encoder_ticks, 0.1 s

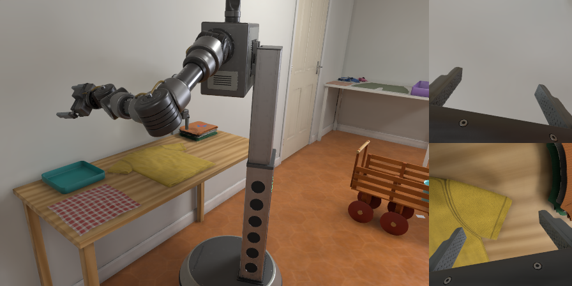R joints 43 45 -67 105 -84 -34 -14, 395 -309 97, 0 0 -100, -42 -91 0, 110. L joints 10 69 -28 124 4 -28 108, 574 382 411, 96 -23 -19, 5 75 -65, 110. Torso joints 905. Base. Camera -201 1343 692, 21 -91 -36, -97 -24 3
2532,2561,1281,3237,1091,1662,1888,110,2159,2837,1734,3456,2094,1725,3272,110,905,0,0,2048

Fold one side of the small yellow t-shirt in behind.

2532,2562,1281,3237,1091,1663,1887,110,2180,2738,1664,3465,2208,1626,3222,110,905,0,0,2048
